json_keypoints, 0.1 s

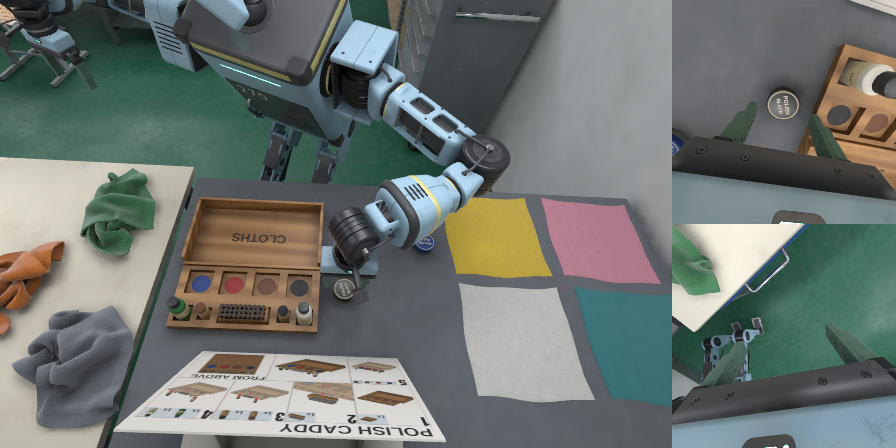R 323 -468 204, 0 0 -100, 0 -100 0, 110. L 459 409 68, 0 0 -100, 42 -91 0, 72. Base. Camera 752 496 770, -50 -21 -84, -45 89 4
{"right": {"points": [322.9, -468.1, 323.6, 322.9, -403.1, 203.6, 322.9, -533.1, 203.7]}, "left": {"points": [459.0, 408.7, 188.5, 478.5, 367.2, 68.5, 440.0, 450.3, 68.5]}, "base": [0.0, 0.0, 0.000]}

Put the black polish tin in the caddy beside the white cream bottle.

{"right": {"points": [323.0, -468.2, 323.6, 323.1, -403.2, 203.5, 323.0, -533.2, 203.6]}, "left": {"points": [458.7, 408.9, 188.3, 477.9, 367.7, 68.2, 439.1, 450.7, 68.5]}}
